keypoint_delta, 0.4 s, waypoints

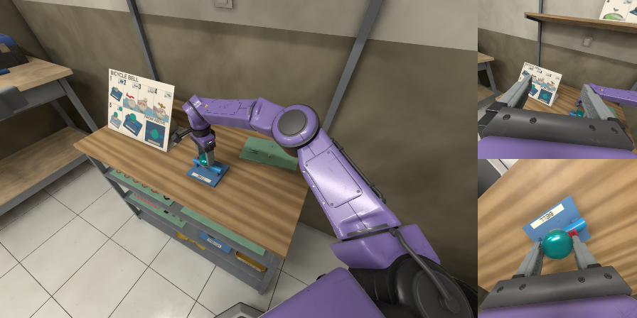R -130 521 519, 0 100 0, -65 0 76, 56. L -380 130 256, 7 7 99, 100 3 -7, 94. Base. Head -25 46. Camera 612, 0 72 70, 100 0 0

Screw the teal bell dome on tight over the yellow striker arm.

R500500499429500490570500511 L500500500 B500500500
